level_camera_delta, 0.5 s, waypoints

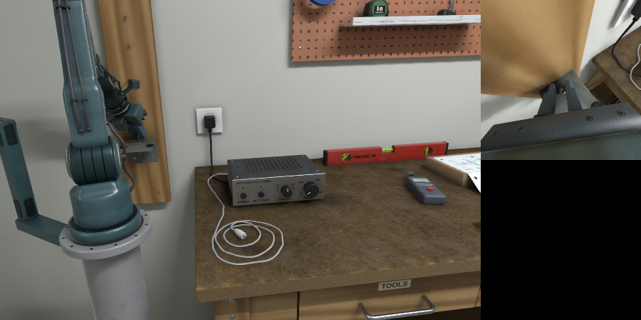R -318 266 1002, 17 77 62, 97 0 -26, 19. Camera 1271, -1 34 94, 100 3 0

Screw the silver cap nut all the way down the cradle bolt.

R500500499500433500500
